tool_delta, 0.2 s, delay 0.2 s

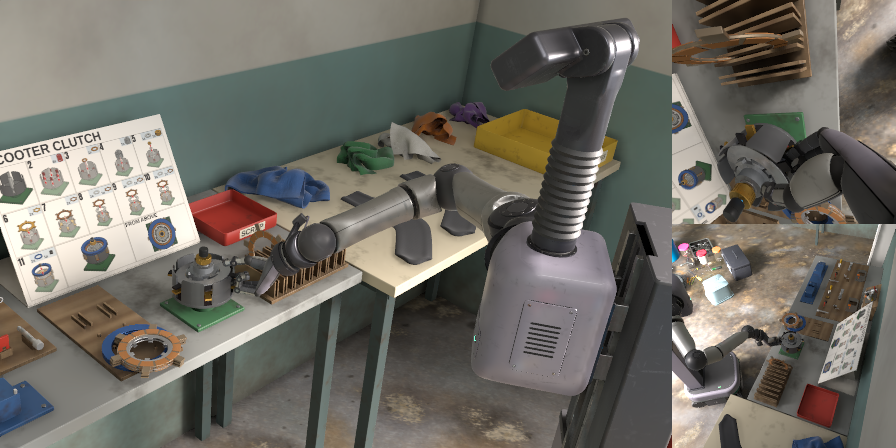R -129 821 1322, -98 6 21, 6 100 -1, 11, tips 13 23 105, 12 56 105, 5 36 62, -8 34 56. Base. Camera 919, 5 47 88, 100 -10 0

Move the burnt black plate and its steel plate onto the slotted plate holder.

R500502507497500500502t500500500i500503500m500501500r500500500 B500500500
